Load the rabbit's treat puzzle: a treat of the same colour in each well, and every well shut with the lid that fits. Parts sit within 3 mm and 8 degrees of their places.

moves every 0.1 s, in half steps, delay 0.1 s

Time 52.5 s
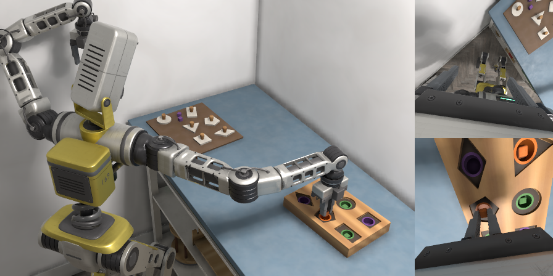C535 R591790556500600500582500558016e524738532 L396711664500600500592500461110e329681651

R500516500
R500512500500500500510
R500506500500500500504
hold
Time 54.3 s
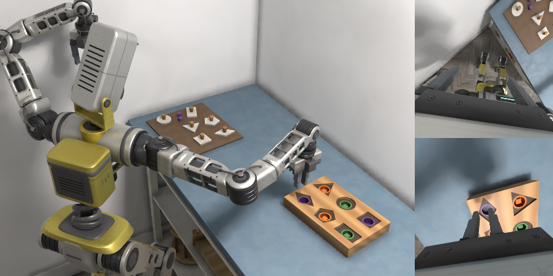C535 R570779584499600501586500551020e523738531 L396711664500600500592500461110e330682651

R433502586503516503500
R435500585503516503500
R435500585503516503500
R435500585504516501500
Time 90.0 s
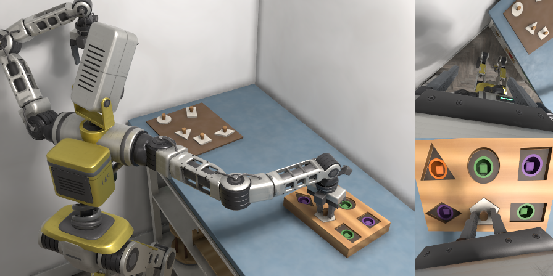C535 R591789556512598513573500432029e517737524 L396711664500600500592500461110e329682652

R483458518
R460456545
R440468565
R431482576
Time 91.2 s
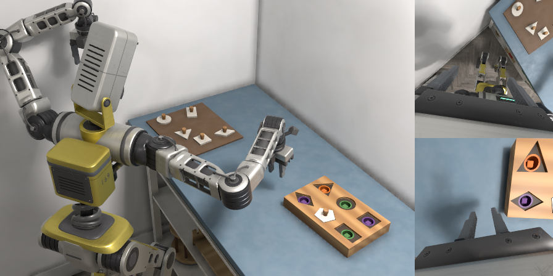C535 R552779600512598515578500437033e518736526 L396711664500600500592500461110e329682652

R429500579502494499500e534512544
R428500581502494499500
R428500581502494500500
R429500579502494500500
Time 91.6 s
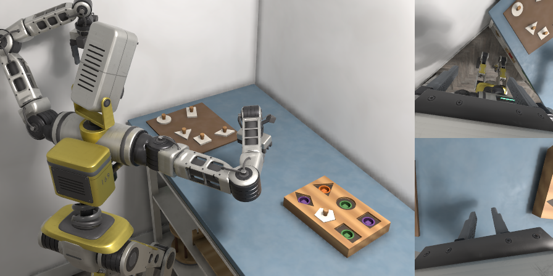C535 R538779615512598517580500440033e524738534 L396711664500600500592500461110e329681652

R429500579502492499500
R428500581502492499500
R428500581502494500500
R429500579502494500500
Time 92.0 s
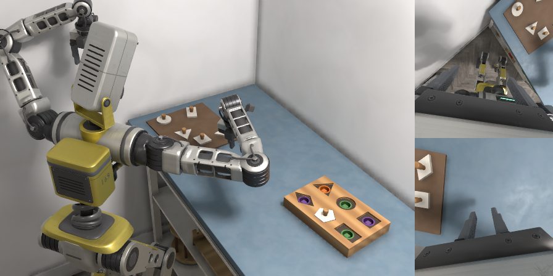C535 R520779635512598519583500445033e534740557 L396711664500600500592500461110e329682652

R429500579502494499500
R428500581502494499500
R428500581502494500500e497504611
R429500579502492500500e487496608
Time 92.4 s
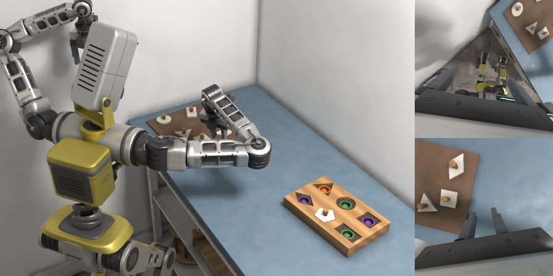C535 R505779653512597520586500449033e536742582 L396711664500600500592500461110e329682652

R429500579502492499500
R429500579502494499500
R428500581502494500500
R426498580502494500500
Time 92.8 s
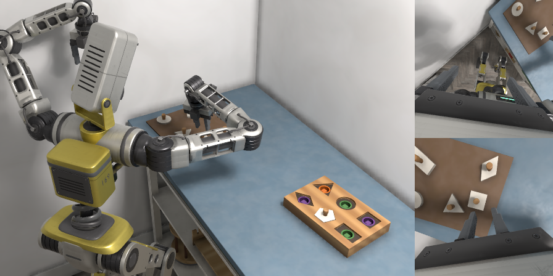C535 R489780670511597522588500453033e529742605 L396711664500600500592500461110e330682651

R429498579502492499500
R429500579502492499500
R428502581504494499500
R426500580504494501500
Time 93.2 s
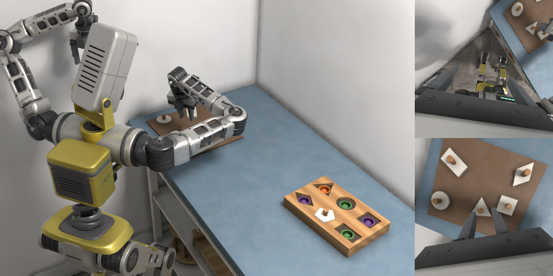C535 R473779688511597523591500458033e516741625 L396711664500600500592500461110e330682651

R429502579502494500500
R429506579502494499500
R434512574
R442522566502498500500
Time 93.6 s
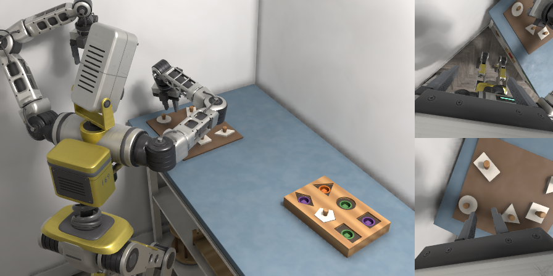C535 R457781705511596525592500461033e499740638 L396711664500600500592500461110e330682651

R459528547502498500500
R479530526
R494528509
R500526502
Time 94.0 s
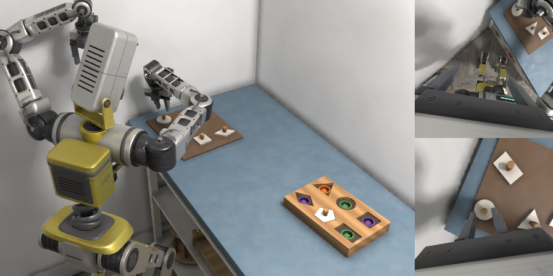C535 R451786711511596525592500462033e491742642 L396711664500600500592500461110e330682651

R502518500
hold
hold
hold
hold
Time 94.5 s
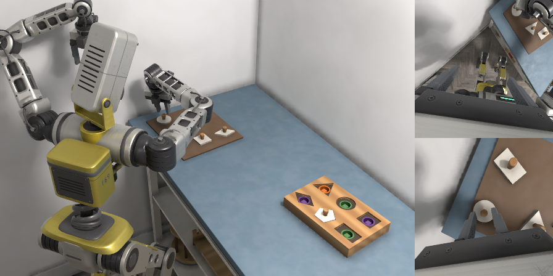C535 R451789712510596526592500462033e491744642 L396711664500600500592500461110e330682651

hold
R498512500
R498522501
R498526501
R498524500
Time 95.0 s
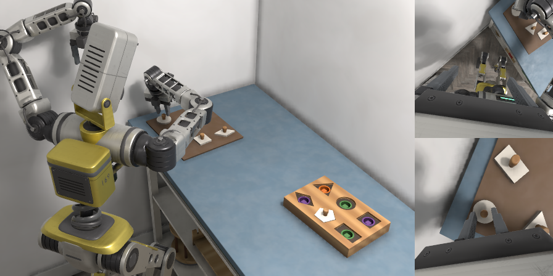C535 R451793712510596525592500462033e491746642 L396711664500600500592500461110e330682651

R498522500
R500518500
R500510500
hold
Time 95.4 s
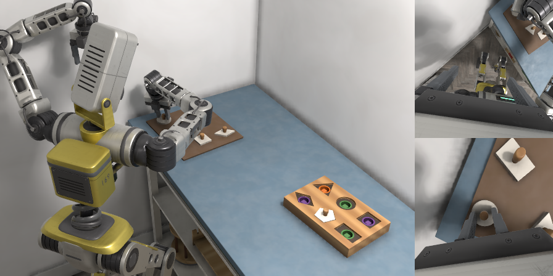C535 R451797712511596525592500462033e491747642 L396711664500600500592500461110e330682651

R500500500
R500500500500500500479
hold
hold
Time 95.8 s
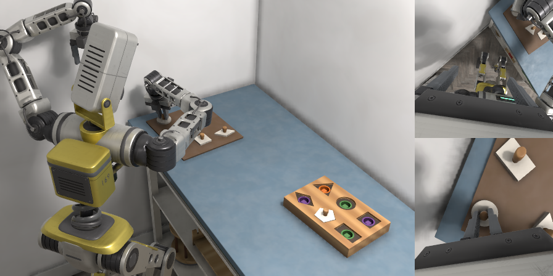C535 R451797712511596526592500462017e491748642 L396711664500600500592500461110e330682651

hold
hold
R500500500500500500495
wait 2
R500478498500500500504
R505454497
R518430484
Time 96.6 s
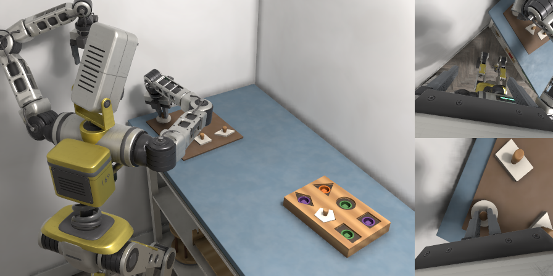C535 R451793711510596526592500462016e491747642 L396711664500600500592500461110e330682651

R536422470
R556434450500502500500
R572458436498504500500
R582480430498508500500
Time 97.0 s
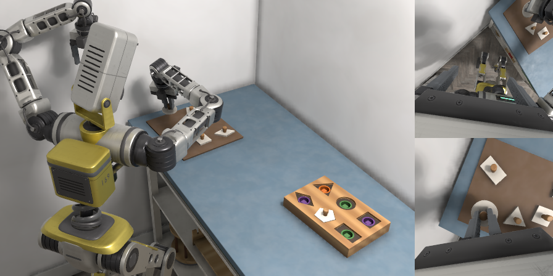C535 R463778701511596526592500460016e504739635 L396711664500600500592500461110e330682652

R585494426498512501500
R585500425500516502500
R585502425500518500500
R585502426498518500500
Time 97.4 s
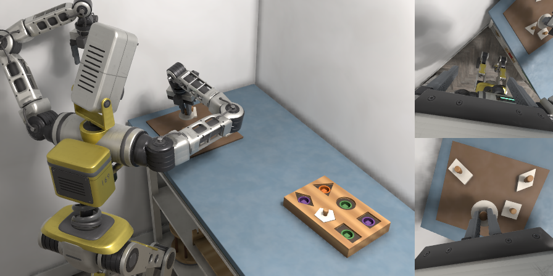C535 R481777685513596525587501451016e521741619 L396711664500600500592500461110e330682652

R585502426498518500500
R585502425498520500500
R585502425498520500500
R585500426498518500500
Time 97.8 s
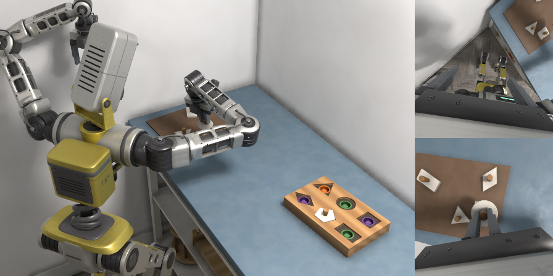C535 R500777669517596522579501438016e531742600 L396711664500600500592500461110e330682652

R585500426500518500500
R585500426500518500500e522492398
R583502426498518500500
R583500426498518500500
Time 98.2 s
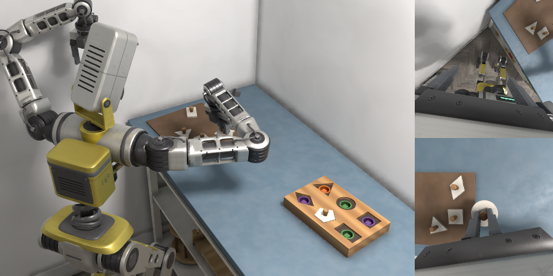C535 R516777654519596520571501430016e536741583 L396711664500600500592500461110e330682652

R585500426500518500500
R585500426500518500500
R585500426500520500500
R585498426500520500500
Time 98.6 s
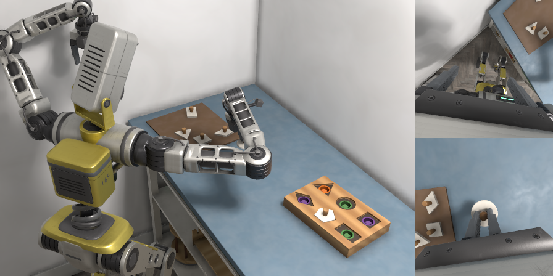C535 R534777638521596517561501420016e535741562 L396711664500600500592500461110e329682652

R585500425498518500500
R585500426499518498500
R583500426500518498500
R583500426500518500500
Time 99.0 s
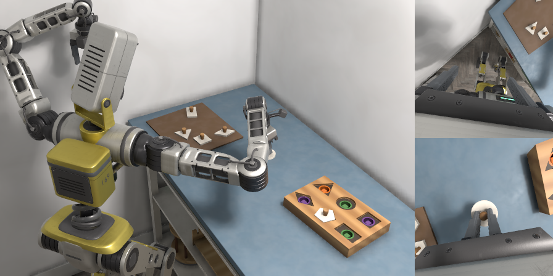C535 R555777620524596513547500412016e529739543 L396711664500600500592500461110e329682652

R585500425500520500500
R585500426500520500500
R583500426500518498500
R583498426499518498500e492504483
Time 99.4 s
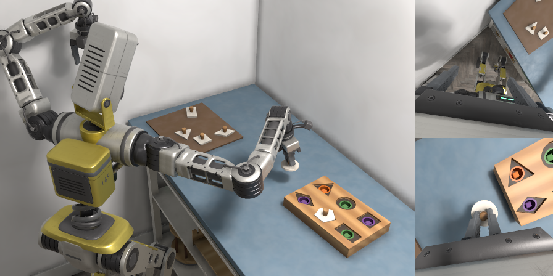C535 R574777603525596510534501406016e525737535 L396711664500600500592500461110e329682652

R583498426498518500500
R583500426500518500500
R585502426500518498500
R585502426499516498500
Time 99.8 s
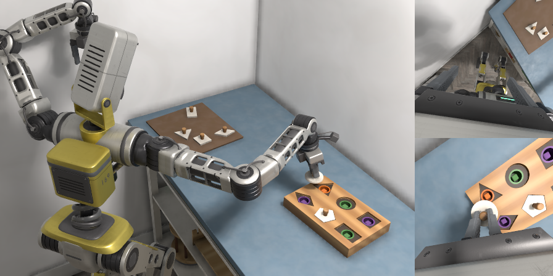C535 R592777586526596506521501402016e525738535 L396711664500600500592500461110e329682652

R582506428498514500500
R576514435500510500500
R566522444
R542526463499502498500
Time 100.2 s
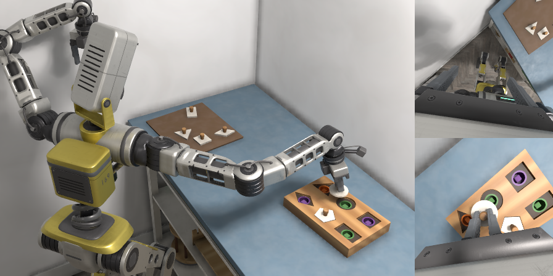C535 R609780572526596504514501401016e529738541 L396711664500600500592500461110e329682652

R520526485
R507524498
R502522500
R500514500
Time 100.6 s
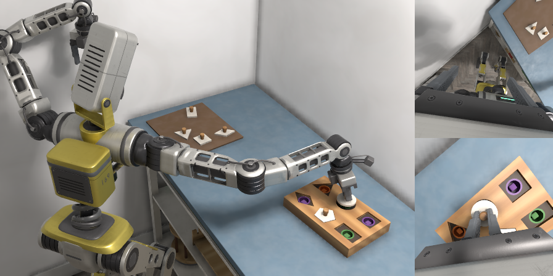C535 R611786570527596503513500401016e529739542 L396711664500600500592500461110e329682652

hold
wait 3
R500502502
R501504502
R501506502
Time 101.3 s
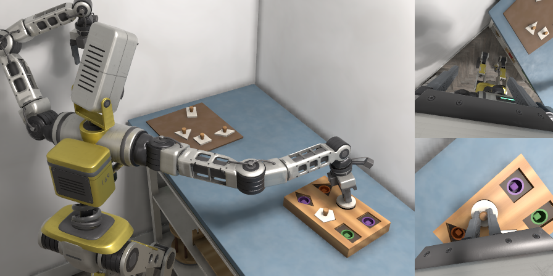C535 R611787570527596504513500401016e529739542 L396711664500600500592500461110e329682652

R500510500
R500512500
R500510500
R500506500
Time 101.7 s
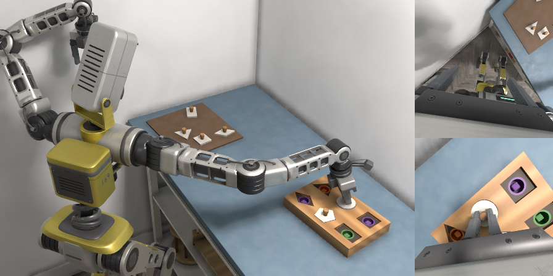C535 R611789570527596503513500401016e529739542 L396711664500600500592500461110e329682652

R500504500
hold
R500500500
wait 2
R500500500500500500514
hold
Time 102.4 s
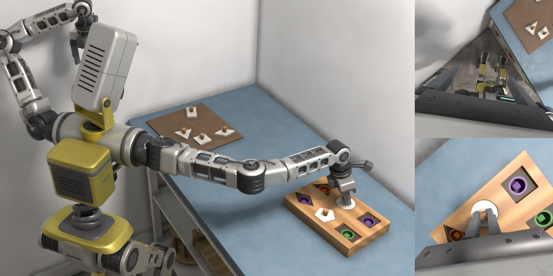C535 R611789570527596504513500401016e529739542 L396711664500600500592500461110e329682652

hold
hold
R500488500
R497468503
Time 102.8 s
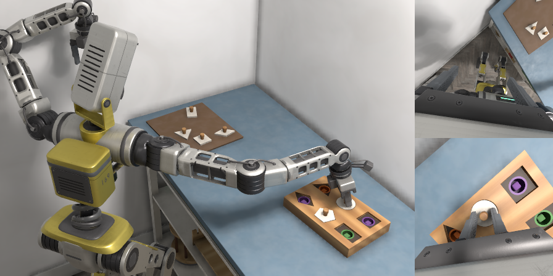C535 R611789570527596503513500401030e529739542 L396711664500600500592500461110e329682652

R482456520
R459458547
R444468568500498500500
R434484580500494500500e495502486
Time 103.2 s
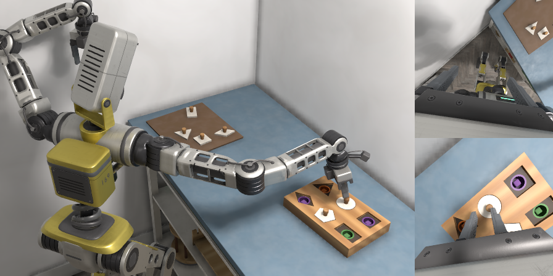C535 R605781577528596504513500401030e528738540 L396711664500600500592500461110e330682652

R429494583500488500500e496506491
R429498585502480500500
R429502585502472500500
R431502586500466500500
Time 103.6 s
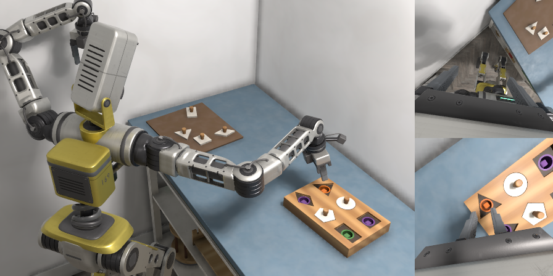C535 R592779593528596506522500402030e527738539 L396711664500600500592500461110e329682652

R430500588500466498504
R428500587502466499500
R429500585502466500500
R429500585500466500500
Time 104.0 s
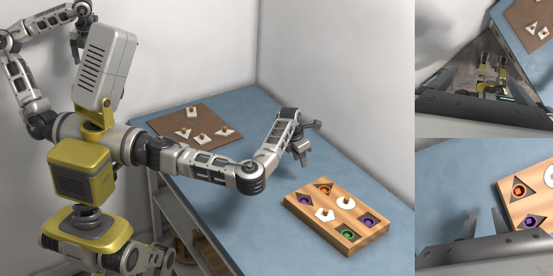C535 R577779612527595514546500411034e529738541 L396711664500600500592500461110e329682652

R428500587500466498500
R429500585502466499500
R429500585502464500500
R429500585502464500500
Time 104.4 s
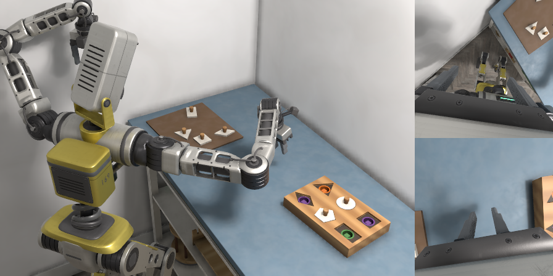C535 R559779633523595522569500428034e533740553 L396711664500600500592500461110e329682652

R429500585502466499500e515506562
R427500585502466499500e512502565
R427500585502466499500e511500571
R429500585502466500500
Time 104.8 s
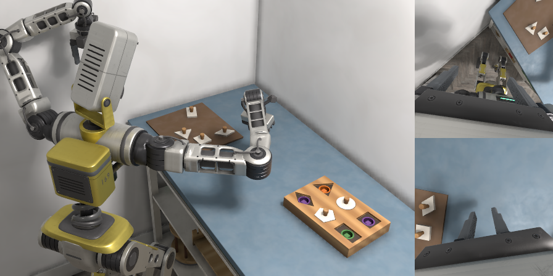C535 R543779652517595528586500449034e536741568 L396711664500600500592500461110e329681652

R429500585502466500500
R427500585502466500500
R427500585502466499500
R427500585504466499500
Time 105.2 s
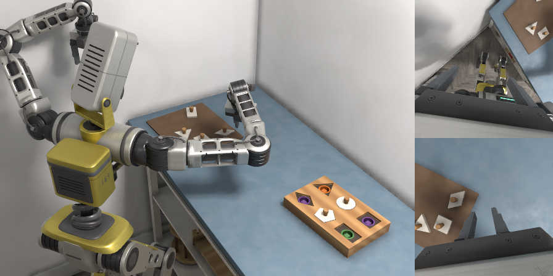C535 R529779668510594532595500470034e536742581 L396711664500600500592500461110e329682652

R428500583504466501500
R428500583502466500500
R427498585502466500500
R428498583502466499500
